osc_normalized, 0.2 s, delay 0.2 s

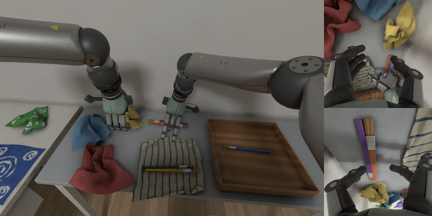R 640 21 29, -2 24 -97, -100 0 2, 52, tips 0 -36 134, 23 99 132, 0 34 134, -23 103 129. L 552 191 132, 26 1 -97, 97 -2 26, 60, tips 0 40 145, 23 -38 147, 0 -38 147, -23 -38 147. Base. Camera 140 8 551, 75 7 -66, 9 -100 0

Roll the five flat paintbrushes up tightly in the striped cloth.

[0.014, 0.000, 0.007, -0.087, 0.006, 0.000, 0.40, 0.000, 0.008, 0.007, 0.000, 0.000, 0.000, 0.000, -0.006, -0.002, 0.000, 0.000, 0.000, 0.000, 0.000, 0.000, 0.000, 0.000, 0.000, 0.05, 0.000, 0.000, 0.000, 0.000, 0.000, 0.000, 0.000, 0.000, 0.000, 0.000, 0.000, 0.000, 0.000, 0.000, 0.000]
